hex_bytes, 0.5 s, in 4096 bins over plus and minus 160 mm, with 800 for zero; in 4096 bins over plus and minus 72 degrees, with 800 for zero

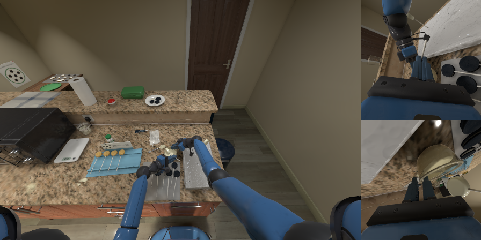R -56 803 536, -75 63 21, -43 -22 -88, 16. L -42 728 405, 68 38 62, -3 87 -50, 3. Base. Camera 1775, 0 69 72, 100 0 0

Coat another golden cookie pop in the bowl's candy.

7C68007D07F57F9800D5A80F7D97D87FF82B821EFA800800800
